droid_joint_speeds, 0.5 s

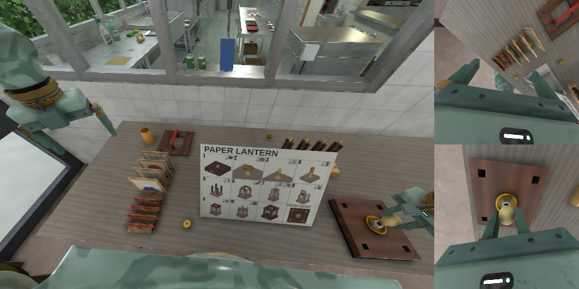R joints 78 99 -103 109 -119 73 -119, 282 -534 917, 0 -1 -100, 93 36 0, 31. L joints 124 80 -105 124 -120 121 -142, 349 364 1137, 0 0 -100, 57 -82 0, 110. Torso joints 385. Base. Camera 127 6 1417, 64 5 -77, 8 -100 0

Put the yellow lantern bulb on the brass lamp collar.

[-0.03, -0.04, -0.04, -0.04, 0.01, -0.09, 0.04, 0.76, 0.00, 0.00, 0.00, 0.00, 0.00, 0.00, 0.00, 0.00, 0.000, 0.000, 0.000, 0.000]
